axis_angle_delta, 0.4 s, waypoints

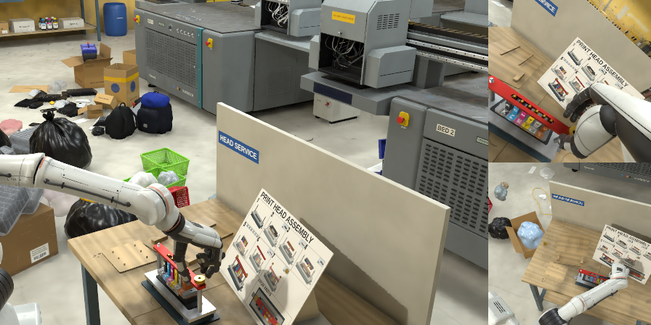R 605 -109 149, 1 0 -100, 97 26 0, 38, tips 22 37 177, 34 96 178, 9 96 178, -14 57 94, -30 56 84. Base. Camera 229 -1426 1055, 33 86 -39, 94 -35 3

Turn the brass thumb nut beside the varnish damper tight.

position: 0.6 -4.4 0.1; rotation: 0.78 0.45 0.43 0.7; gripper: 3.7; thumb: 0.0 0.1 0.0; index: 0.0 -0.1 0.0; middle: 0.0 -0.2 0.0; ring: 0.0 0.0 0.0; little: 0.0 0.0 0.0
base: 0.0 0.0 0.0
